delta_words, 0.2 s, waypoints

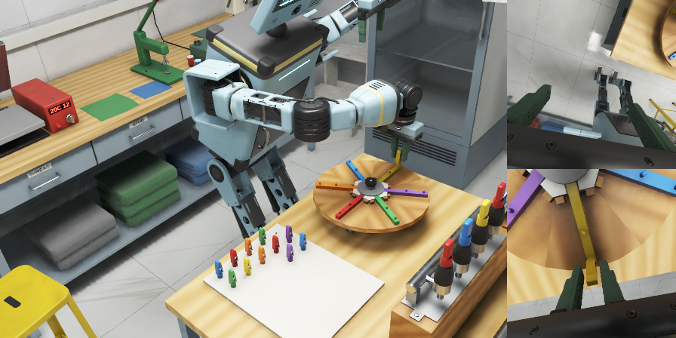R 369 894 1337, -1 100 1, -71 -1 71, 24. L 334 624 1669, 0 100 0, -62 0 -79, 110. Base. Camera 1023, -5 56 83, 100 8 0

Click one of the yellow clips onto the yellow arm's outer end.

R up 1 tipaway 0 L up 1 tipaway 0 B500500500
